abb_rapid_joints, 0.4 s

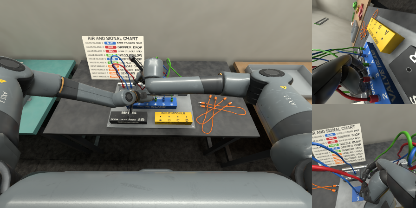R joints 66 36 -81 103 39 -59 135, 573 107 223, -2 65 -76, 86 -37 -34, 0, tips 17 36 108, 24 52 110, 6 45 63, -14 43 56. L joints 75 50 -119 94 -39 -19 89, 560 58 94, 56 8 -83, -22 97 -5, 25, tips 17 -26 124, 25 -68 125, 6 -67 124, -14 -67 121. Torso joints 773. Base. Head 0 57. Camera 120 0 714, 54 0 -84, 0 -100 0
T_ROB_R: MoveAbsJ [66.5,36.0,-81.4,103.4,38.7,-58.8,135.0], vmax, fine, tool0;
T_ROB_R: g_MoveTo 0.0;
T_ROB_R: Set_thumb [17.4,36.1,107.9];
T_ROB_R: Set_index [24.3,51.9,109.9];
T_ROB_R: Set_middle [5.6,45.2,63.3];
T_ROB_R: Set_ring [-13.5,42.6,56.2];
T_ROB_L: MoveAbsJ [75.1,50.5,-119.3,94.4,-38.9,-19.5,88.9], vmax, fine, tool0;
T_ROB_L: g_MoveTo 24.5;
T_ROB_L: Set_thumb [16.6,-26.4,123.7];
T_ROB_L: Set_index [25.4,-67.5,124.7];
T_ROB_L: Set_middle [5.6,-67.3,124.4];
T_ROB_L: Set_ring [-14.4,-67.5,120.7];
Set_torso [772.7];
Set_base [0.0,0.0,0.0];
Set_head [0.0,57.3];

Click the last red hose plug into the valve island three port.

T_ROB_R: Set_thumb [18.6,42.7,104.1];
T_ROB_R: Set_index [23.4,45.1,105.7];
T_ROB_R: Set_middle [5.6,45.2,63.2];
T_ROB_R: Set_ring [-13.4,42.1,56.7];
T_ROB_L: g_MoveTo 13.8;
T_ROB_L: Set_thumb [16.6,-32.4,123.6];
T_ROB_L: Set_index [25.4,-62.5,124.7];
T_ROB_L: Set_middle [5.6,-62.3,124.4];
T_ROB_L: Set_ring [-14.4,-61.8,120.8];
